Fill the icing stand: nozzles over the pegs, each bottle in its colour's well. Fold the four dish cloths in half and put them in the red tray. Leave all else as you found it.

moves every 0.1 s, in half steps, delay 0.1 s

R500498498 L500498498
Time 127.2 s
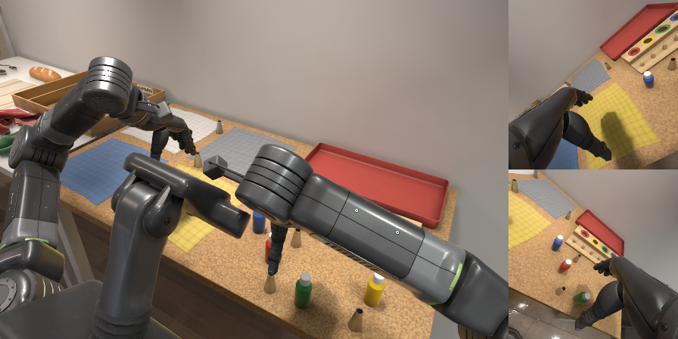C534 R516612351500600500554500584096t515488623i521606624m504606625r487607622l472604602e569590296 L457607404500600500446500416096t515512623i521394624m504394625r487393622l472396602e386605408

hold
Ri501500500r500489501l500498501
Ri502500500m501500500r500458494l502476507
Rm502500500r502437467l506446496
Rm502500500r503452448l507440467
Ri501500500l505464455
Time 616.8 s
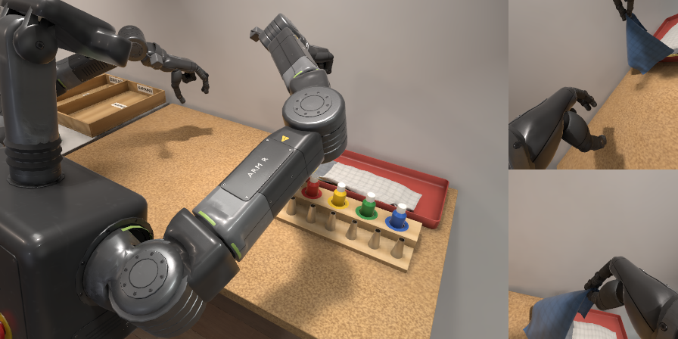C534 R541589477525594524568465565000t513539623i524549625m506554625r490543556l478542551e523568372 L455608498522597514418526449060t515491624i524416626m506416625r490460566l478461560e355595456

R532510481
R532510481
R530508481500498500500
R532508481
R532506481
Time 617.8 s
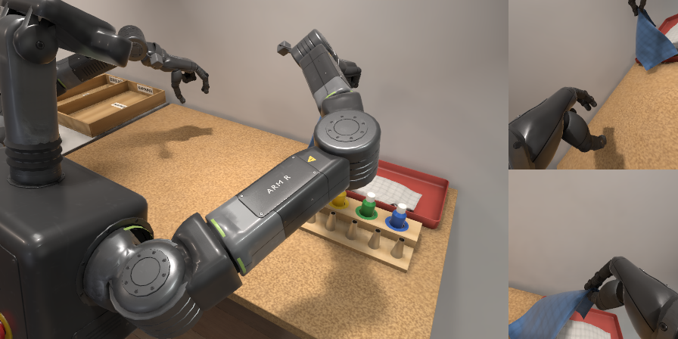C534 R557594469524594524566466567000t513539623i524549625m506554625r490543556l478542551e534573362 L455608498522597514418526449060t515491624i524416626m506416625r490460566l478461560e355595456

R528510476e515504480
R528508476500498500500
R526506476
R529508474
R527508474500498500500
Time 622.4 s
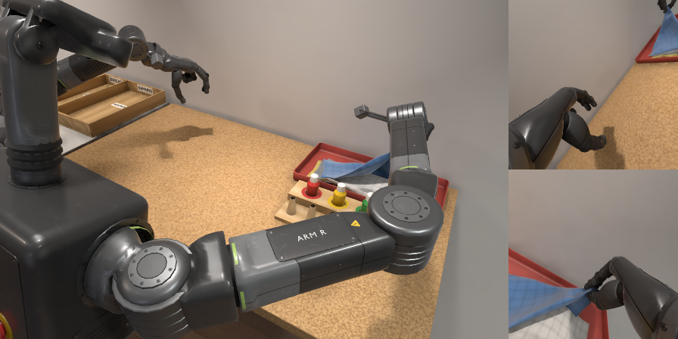C534 R597619444519594528552466578000t513539623i524549625m506554625r490543556l478542551e550589336 L455608498522597514418526449060t515491624i524416626m506416625r490460566l478461560e355595456

R509514493500498500500
R505510495500498500500
hold
hold
R498498498
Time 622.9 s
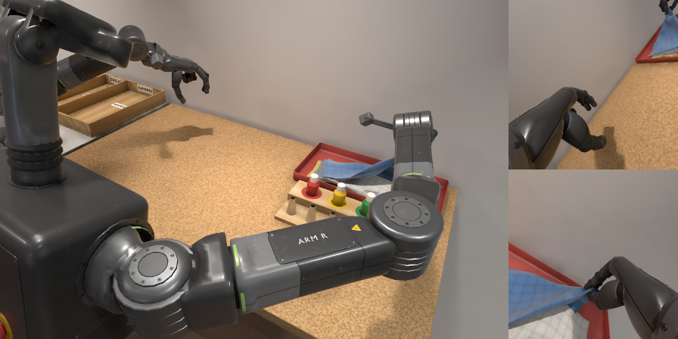C534 R599622443518594529551466579000t513539623i524549625m506554625r490543556l478542551e550591336 L455608498522597514418526449060t515491624i524416626m506416625r490460566l478461560e355595456

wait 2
R499498494500502498500
R500500488499504494500
R499500482497506491500
R499500480496508489500
R497500479496510485500
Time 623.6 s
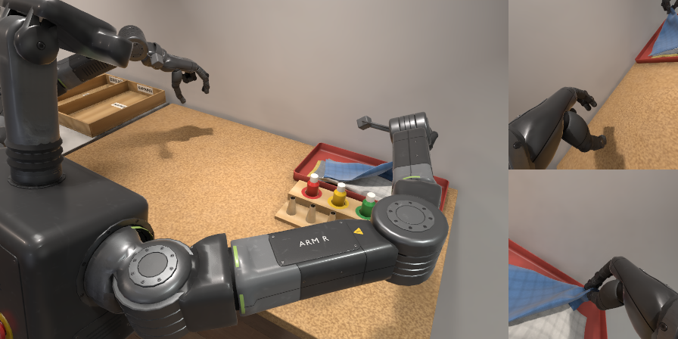C534 R599623441522594527552465578000t513539623i524549625m506554625r490543556l478542551e551591334 L455608498522597514418526449060t515491624i524416626m506416625r490460566l478461560e355595456

R497502479495510483500
R498504477494510485500
R498506477494512485500
R498508477496510487500e502498490
R496508477496508489500
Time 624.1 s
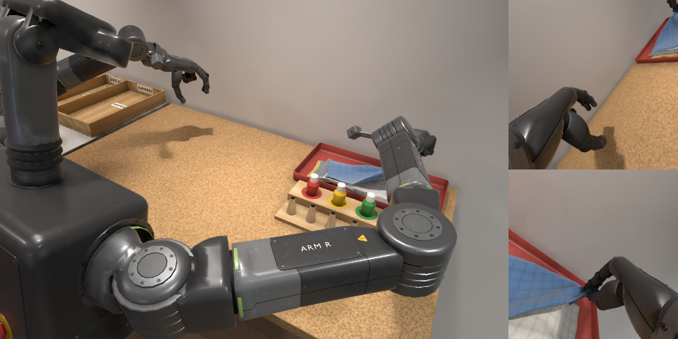C534 R600625435538590520554461574000t513539623i524549625m506554625r490543556l478542551e551591329 L455608498522597514418526449060t515491624i524416626m506416625r490460566l478461560e355595456

R496508477497506491500
R496508477
R495508479
R495506481
R497506481
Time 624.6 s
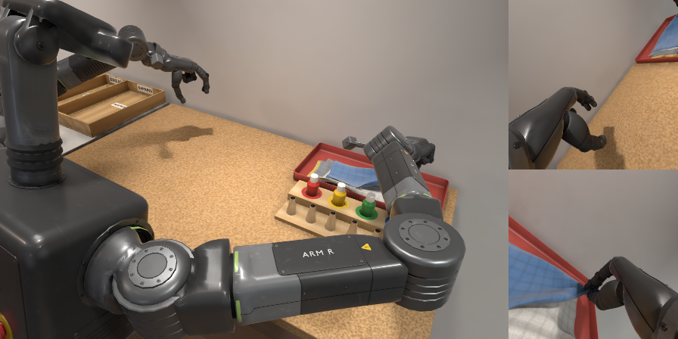C534 R599627429543588517555459573000t513539623i524549625m506554625r490543556l478542551e552591325 L455607498522597514418526449060t515491624i524416626m506416625r490460566l478461560e355595456

R496504485
R497502491
hold
hold
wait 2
R497498493498500502500
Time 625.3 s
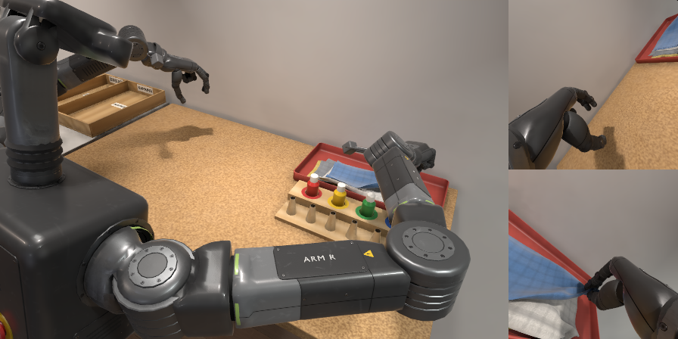C534 R599628427543589517555459573000t513539623i524549625m506554625r490543556l478542551e552592322 L455608498522597514418526449060t515491624i524416626m506416625r490460566l478461560e355595456

R496498489497498504500
R496500485495498507500
R495502483494498509500
R495504481492498513500
R495502483491496515500
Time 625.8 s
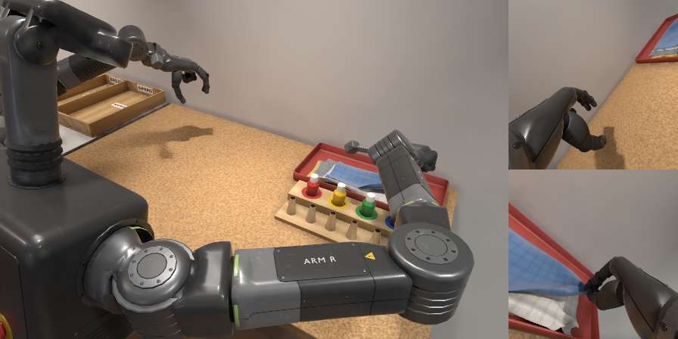C534 R598629424539591515556464575000t513539623i524549625m506554625r490543556l478542551e552592320 L455607498522597514418526449060t515491624i524416626m506416625r490460566l478461560e355595456

R497502483491496515500
R495504483489496514500
R495506483490496513500
R494506487492496513500
R494506487494496511500e499490504
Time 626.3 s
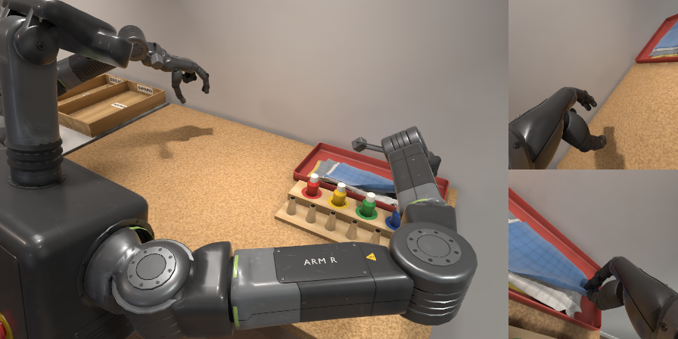C534 R597631420526596507556479580000t513539623i524549625m506554625r490543556l478542551e552591319 L455608498522597514418526449060t515491624i524416626m506416625r490460566l478461560e355595456

R494506487495498507500e500494502
R494506487497498504500
R496506489
R497500495
hold
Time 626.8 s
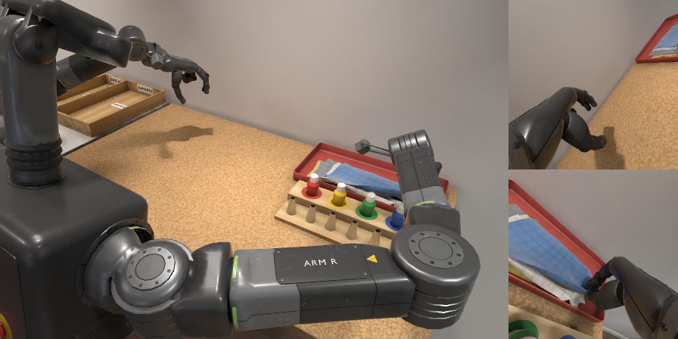C534 R596634417520598505556484581000t513539623i524549625m506554625r490543556l478542551e552590318 L455608498522597514418526449060t515491624i524416626m506416625r490460566l478461560e355595456

hold
hold
R494496497498504500500
R490492496498506498500
R486488498497508495500
R485486495497512495500
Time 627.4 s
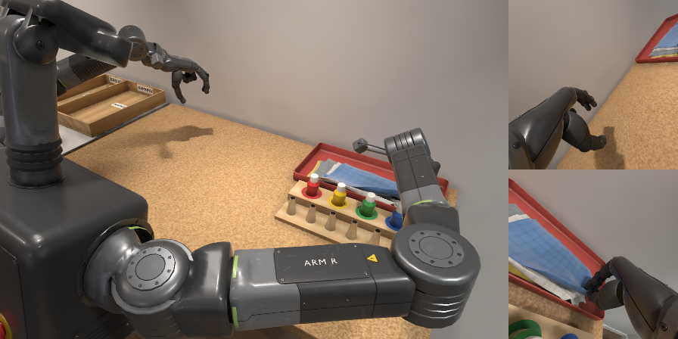C534 R595633417521598504558485580000t513539623i524549625m506554625r490543556l478542551e552590318 L455608498522597514418526449060t515491624i524416626m506416625r490460566l478461560e355595456

R482486497495514495500
R482486497495516493500
R482486497495514493500
R483486495495514495500
R487488496495510495500
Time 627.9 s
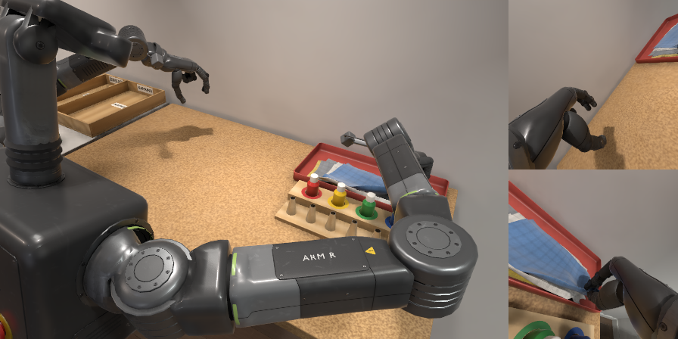C534 R591630416526596497567484573000t513539623i524549625m506554625r490543556l478542551e552588320 L455608498522597514418526449060t515491624i524416626m506416625r490460566l478461560e355595456

R488490496497506495500
R492494497498504498500
hold
hold
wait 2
R500494502500498500500
